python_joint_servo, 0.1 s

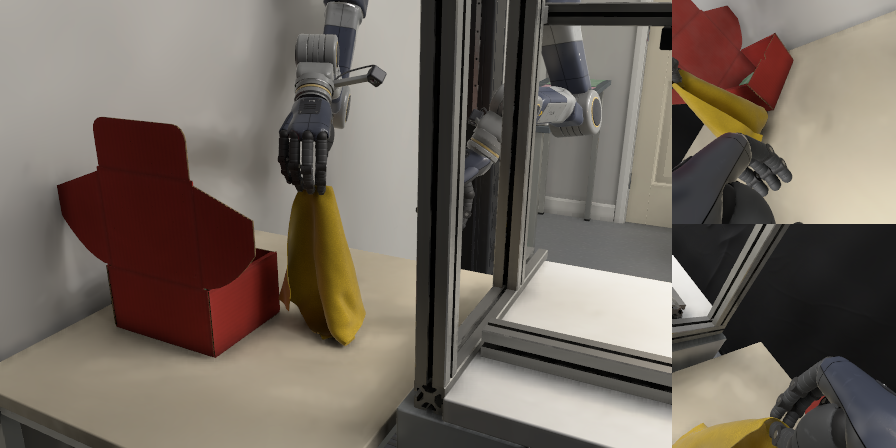R joints -10 33 -17 81 7 -65 4, 595 12 247, 16 7 -98, 90 40 17, 0, tips 16 42 122, 21 56 125, 5 56 125, -13 52 122, -28 54 109. L joints -49 -15 44 110 35 -70 -43, 367 136 131, 0 0 -100, -67 74 0, 40, tips 15 -19 124, 21 -74 125, 4 -74 126, -12 -75 122, -28 -76 109. Torso joints 741. Base. Camera 1452 559 549, -81 -49 -34, -51 86 -3
right.servo_j([-0.169, 0.578, -0.293, 1.410, 0.122, -1.142, 0.068])
right.gripper.move(0.000)
right.move_thumb(0.016, 0.042, 0.122)
right.move_index(0.021, 0.056, 0.125)
right.move_middle(0.005, 0.056, 0.125)
right.move_ring(-0.013, 0.052, 0.122)
right.move_little(-0.028, 0.054, 0.109)
left.servo_j([-0.851, -0.266, 0.772, 1.912, 0.616, -1.229, -0.749])
left.gripper.move(0.040)
left.move_thumb(0.015, -0.019, 0.124)
left.move_index(0.021, -0.074, 0.125)
left.move_middle(0.004, -0.074, 0.126)
left.move_ring(-0.012, -0.075, 0.122)
left.move_little(-0.028, -0.076, 0.109)
torso.move(0.741)
base.move(0.000, 0.000, 0.000)

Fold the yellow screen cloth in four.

right.move_thumb(0.016, 0.049, 0.120)
right.move_index(0.021, 0.051, 0.123)
right.move_middle(0.005, 0.055, 0.124)
right.move_ring(-0.013, 0.053, 0.122)
left.move_thumb(0.015, -0.020, 0.124)
left.move_middle(0.004, -0.074, 0.125)
left.move_ring(-0.012, -0.074, 0.122)
